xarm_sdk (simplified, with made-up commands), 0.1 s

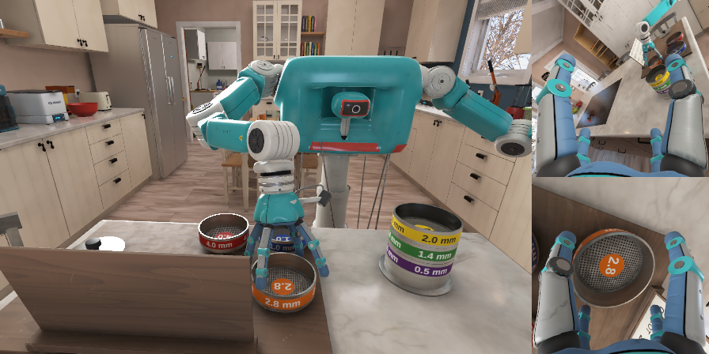R 615 -190 67, 30 11 -95, 87 -44 23, 126, tips 0 -73 124, 72 0 123, 0 73 123, -73 0 123. L 415 401 339, 47 -88 -9, -88 -47 -3, 126, tips 0 73 123, 73 0 123, 0 -73 123, -73 0 123. Base. Camera 1006 -193 375, -93 -7 -35, -7 100 0
right.set_servo_cartesian([614.6, -190.5, 66.9, 166.6, -13.1, 66.2])
right.set_gripper_position(850)
right.move_thumb(0.0, -72.5, 123.5)
right.move_index(72.2, 0.0, 123.4)
right.move_middle(0.0, 72.6, 123.4)
right.move_ring(-72.8, 0.0, 123.3)
left.set_servo_cartesian([415.4, 400.8, 339.0, -158.6, -84.7, -83.3])
left.set_gripper_position(850)
left.move_thumb(0.0, 72.7, 123.1)
left.move_index(72.8, 0.0, 123.1)
left.move_middle(0.0, -72.8, 123.1)
left.move_ring(-72.8, 0.0, 123.1)
base.move(0.0, 0.0, 0.0)

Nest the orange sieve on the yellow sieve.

right.set_servo_cartesian([614.4, -190.7, 46.7, 166.5, -13.1, 66.2])
right.move_thumb(0.0, -72.2, 123.6)
right.move_index(72.5, 0.0, 123.3)
right.move_middle(0.0, 72.1, 123.0)
right.move_ring(-72.0, 0.0, 123.2)
left.set_servo_cartesian([415.4, 400.8, 339.0, -158.2, -84.7, -83.8])
